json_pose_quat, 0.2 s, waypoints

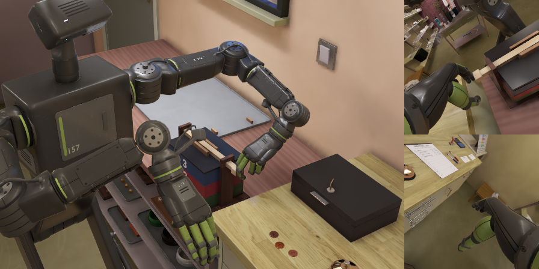R 560 -29 366, 0 0 -100, 100 0 0, 96, tips 15 -12 123, 21 106 124, 4 106 125, -13 107 122, -28 104 102. L 296 408 176, -16 -4 -99, 13 99 -7, 43, tips 16 -17 124, 23 -76 126, 6 -75 125, -10 -40 66, -21 -39 59. Base. Camera 1162 -530 1108, -64 55 -54, 65 76 0
{"right": {"position": [0.560, -0.029, 0.366], "rotation": [0.000, -0.707, -0.707, 0.001], "gripper": 0.096, "thumb": [0.015, -0.012, 0.123], "index": [0.021, 0.106, 0.124], "middle": [0.004, 0.106, 0.125], "ring": [-0.013, 0.107, 0.122], "little": [-0.028, 0.104, 0.102]}, "left": {"position": [0.296, 0.408, 0.176], "rotation": [0.078, -0.066, -0.994, 0.028], "gripper": 0.043, "thumb": [0.016, -0.017, 0.124], "index": [0.023, -0.076, 0.126], "middle": [0.006, -0.075, 0.125], "ring": [-0.010, -0.040, 0.066], "little": [-0.021, -0.039, 0.059]}, "base": [0.000, 0.000, 0.000]}

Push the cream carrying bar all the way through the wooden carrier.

{"right": {"position": [0.559, -0.029, 0.366]}, "left": {"position": [0.291, 0.409, 0.176]}}
